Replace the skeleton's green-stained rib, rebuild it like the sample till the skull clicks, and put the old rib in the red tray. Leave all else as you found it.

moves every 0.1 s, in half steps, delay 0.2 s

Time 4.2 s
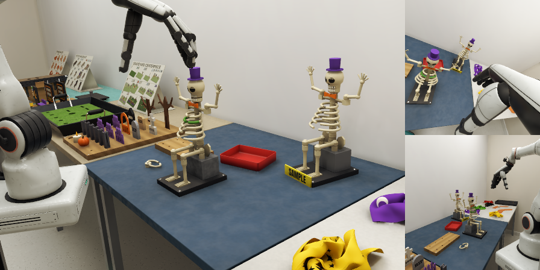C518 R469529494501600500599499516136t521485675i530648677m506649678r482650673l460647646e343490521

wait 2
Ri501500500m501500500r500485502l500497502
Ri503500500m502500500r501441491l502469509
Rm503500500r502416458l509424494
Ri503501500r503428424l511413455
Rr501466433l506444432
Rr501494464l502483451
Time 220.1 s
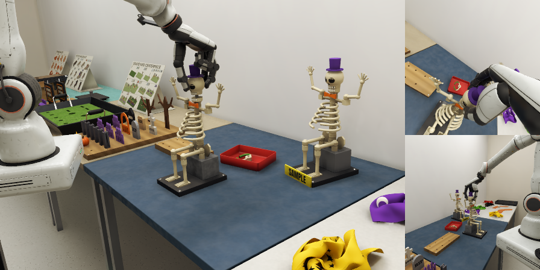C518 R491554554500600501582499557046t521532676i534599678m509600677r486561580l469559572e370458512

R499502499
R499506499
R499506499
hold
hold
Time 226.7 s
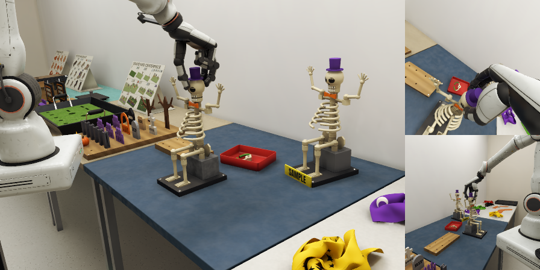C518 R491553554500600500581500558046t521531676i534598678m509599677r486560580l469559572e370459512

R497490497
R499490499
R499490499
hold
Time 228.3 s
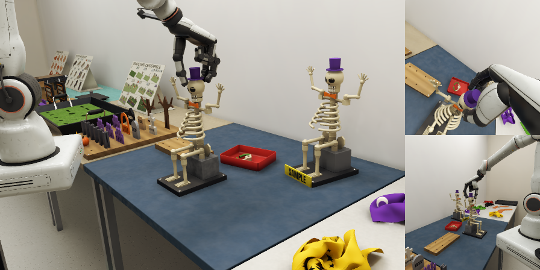C518 R491544554500600500581500558074t521518677i534614679m509613678r486558585l469557577e368458511

R491414483r500501505l500500502
R479434461r500500503l500500503
R465458438r500500503
R455474425
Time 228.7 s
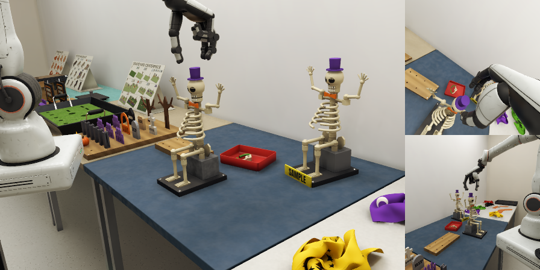C518 R490528552501600500581499558075t522518677i533615679m509615678r486557591l469556582e362459510

R452480423l501500501
R459484429
R468490443
R477494460
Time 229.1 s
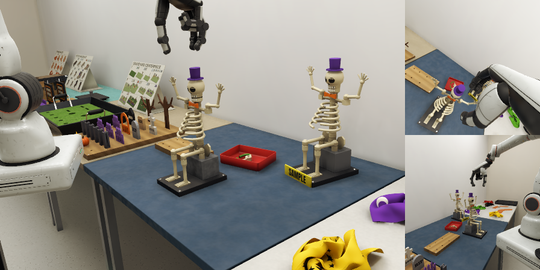C518 R479522534501600501581498558076t522518677i533615679m509615678r486557594l470556584e351460511

R485496475
R492498488
hold
hold
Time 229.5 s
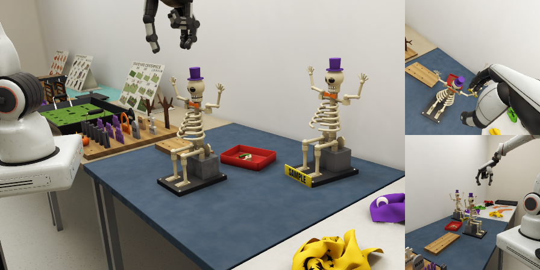C518 R476520528501600501581499558076t522518677i533615679m509615678r486557594l470556584e348460513

hold
hold
hold
hold
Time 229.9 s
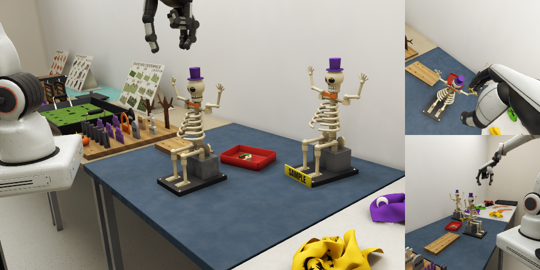C518 R476521528500600500581500558076t522518677i533615679m509615678r486557594l470556584e349460513

hold
hold
hold
hold
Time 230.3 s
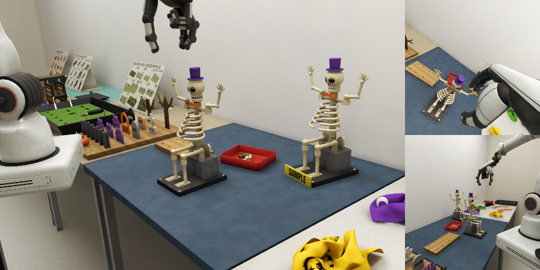C518 R476521528500600500581500558076t522518677i533615679m509615678r486557594l470556584e349460513

hold
hold
hold
hold
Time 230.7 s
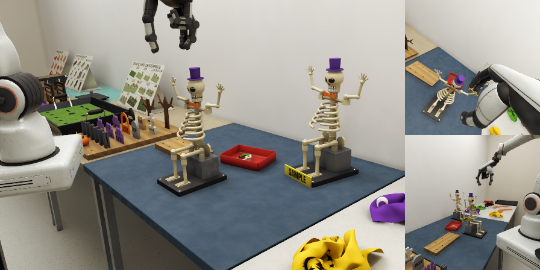C518 R476521528500600500581500558076t522518677i533615679m509615678r486557594l470556584e349460513

done
